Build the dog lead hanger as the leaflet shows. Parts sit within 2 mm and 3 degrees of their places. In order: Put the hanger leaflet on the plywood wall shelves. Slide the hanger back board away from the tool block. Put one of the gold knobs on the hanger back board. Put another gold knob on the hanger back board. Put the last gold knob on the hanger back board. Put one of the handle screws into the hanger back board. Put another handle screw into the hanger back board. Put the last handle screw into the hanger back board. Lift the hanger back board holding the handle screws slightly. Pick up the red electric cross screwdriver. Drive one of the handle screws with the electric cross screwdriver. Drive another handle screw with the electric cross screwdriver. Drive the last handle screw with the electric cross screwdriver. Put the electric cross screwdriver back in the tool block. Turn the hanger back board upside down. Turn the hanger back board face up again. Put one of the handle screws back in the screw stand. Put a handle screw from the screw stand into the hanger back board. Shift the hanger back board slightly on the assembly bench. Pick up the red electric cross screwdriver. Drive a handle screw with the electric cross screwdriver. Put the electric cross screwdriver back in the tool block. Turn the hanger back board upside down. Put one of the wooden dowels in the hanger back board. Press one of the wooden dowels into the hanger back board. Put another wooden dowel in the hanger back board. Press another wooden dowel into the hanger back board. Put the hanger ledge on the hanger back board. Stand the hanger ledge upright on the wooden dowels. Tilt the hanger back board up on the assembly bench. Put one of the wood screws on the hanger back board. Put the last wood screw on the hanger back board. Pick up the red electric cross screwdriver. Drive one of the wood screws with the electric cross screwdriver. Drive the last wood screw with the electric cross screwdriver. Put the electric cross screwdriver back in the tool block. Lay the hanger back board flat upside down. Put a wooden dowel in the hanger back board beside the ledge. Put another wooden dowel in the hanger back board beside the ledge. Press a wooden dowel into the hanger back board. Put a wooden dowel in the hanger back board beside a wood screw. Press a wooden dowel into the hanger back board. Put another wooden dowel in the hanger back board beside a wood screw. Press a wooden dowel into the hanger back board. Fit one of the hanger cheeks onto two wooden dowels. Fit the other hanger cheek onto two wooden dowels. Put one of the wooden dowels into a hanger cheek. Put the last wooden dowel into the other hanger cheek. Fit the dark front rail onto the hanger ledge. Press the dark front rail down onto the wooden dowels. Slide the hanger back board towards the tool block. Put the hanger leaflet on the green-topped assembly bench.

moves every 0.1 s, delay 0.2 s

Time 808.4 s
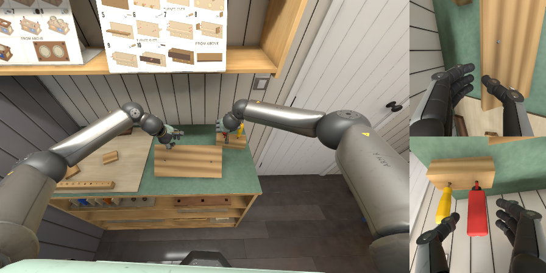C547 R532645400506577564400500509070t500456645i523542647m500543647r477543647e583563310 L456649380518589542492544410013t500516645i523485646m500485646r477485646e391586297 E502547

L483502511495484492500
L481503511495484492500
L480504511495484493500
L480504511496484493500e502497503
L483504510496485493500
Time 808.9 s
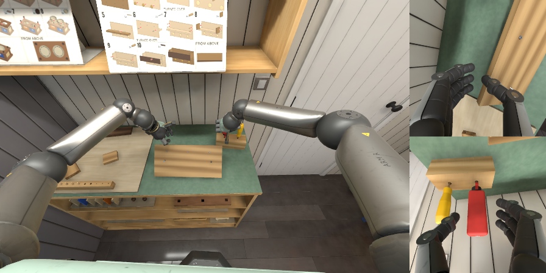C547 R532645400506577564400500509070t500456645i523542647m500543647r477543647e583563310 L447650386520590539525533409013t500516645i523485646m500485646r477485646e391586297 E502547

L485503509496487494500
L489502506497490495500
L493500503499494497500
L497499501500497499500
L500499499500499500500
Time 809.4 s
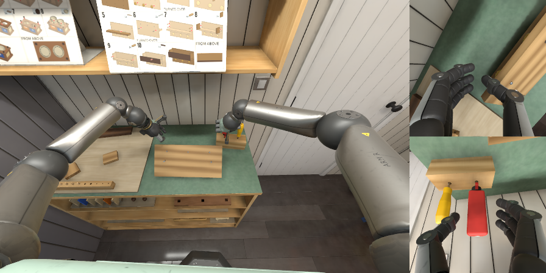C547 R532645400506577564400500509070t500456645i523542647m500543647r477543647e583563310 L438652391521591537551522417013t500516645i523485646m500485646r477485646e392585298 E502547

hold
hold
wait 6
L501498499
R501498498 L503498499
hold
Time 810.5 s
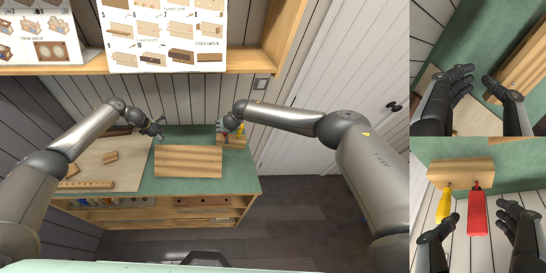C547 R532645400506577564400500509070t500456645i523542647m500543647r477543647e583563310 L437653392521591537553521418013t500516645i523485646m500485646r477485646e392586298 E502547

hold
hold
R502508505t500502500i500498500m500497500r500498500
R504516511t500501500i500500499m500499500r500499500
R504520514t500512499i500494499m500494500r500494500e484509503
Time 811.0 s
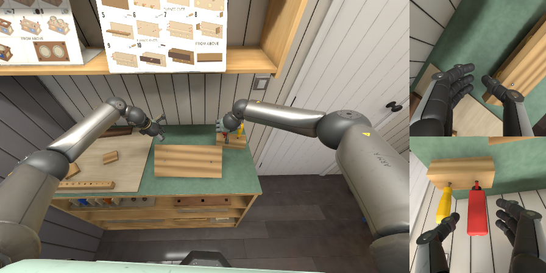C547 R532645401506577564400500509070t500456645i523542647m500543647r477543647e584563310 L437652392521591537553521418013t500516645i523485646m500485646r477485646e392586298 E502547

R504518514t500501500i500499500m500499500r500499500
R502514511t500501500i500499500m500499500r500499500
R502511508t500499500i500499500m500499500r500499500 L501498498
hold
R501500500
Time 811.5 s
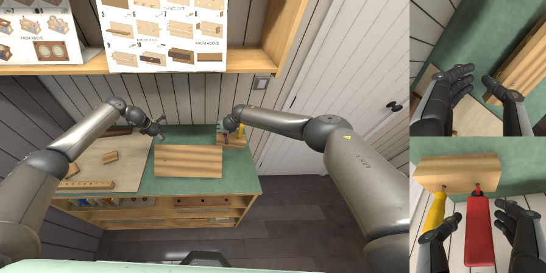C547 R533655408506577563400500509062t500460645i523539647m500540647r477540647e577567311 L437652392521591537553521418013t500516645i523485646m500485646r477485646e392585298 E502547

Rm500499500
hold
Rt500502500i500498500m500498500r500498500
Rt500505500i500495500m500495500r500495500
Rm500495500r500495500
Rt500505500i500495500m500495500r500495500
Rt500505500i500495500m500495500r500495500
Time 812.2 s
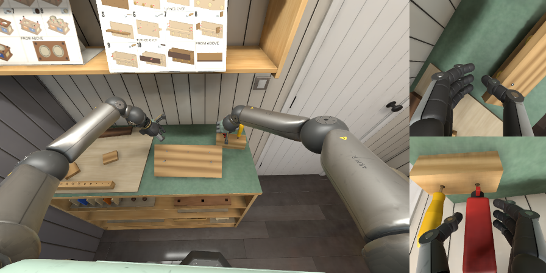C547 R533656409506577564400500509058t500462645i523537646m500537647r477537647e576568311 L437652392521591537553521418013t500516645i523485646m500485646r477485646e392586298 E502547

Rt500505500i500495500m500495500r500495500
Rt500505500i500495500m500495500r500495500
Rt500505500i500495500m500495500r500495500
Rt500505500i500501500m500495500r500495500
Rt500502500i500501500m500495500r500495500
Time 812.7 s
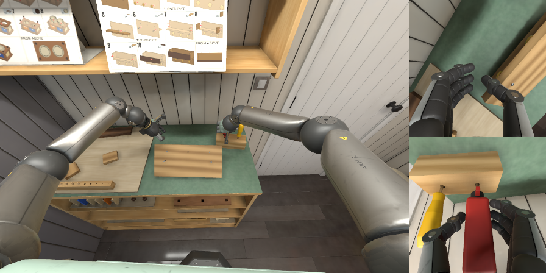C547 R533656409506577564400500509043t500469645i523530647m500529647r477529647e576568311 L437652392521591537553521418013t500516645i523485646m500485646r477485646e392586298 E502547

Rt500499500m500499500r500495500
Rt500501500r500499500
Rt500517495i500491498m500491497r500492497
Rt500533486i500482495m500482494r500484494
Rt500542477i500476493m500475491r500477491
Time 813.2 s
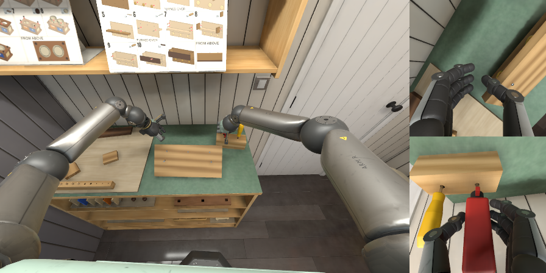C547 R533655409506577564400500509040t500469645i523531647m500528647r477525647e576568311 L437652392521591537553521418013t500516645i523485646m500485646r477485646e392586298 E502547

Rt500541478
R501497498r500477492
R501491498
R501483498
R501473498
R501466498500501500500
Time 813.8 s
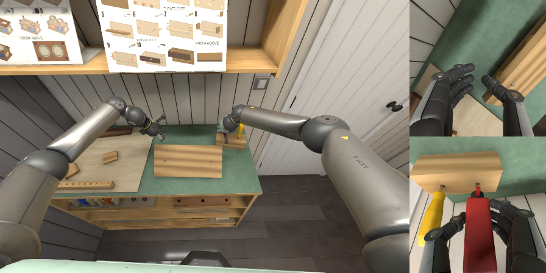C547 R533654409506577563400500509035t500473644i523529646m500526646r477524646e576568311 L437652392521591537553521418013t500516645i523485646m500485646r477485646e392585297 E502547

R502461498
R501461498
R501470499e501483502
R501479499
R500487499
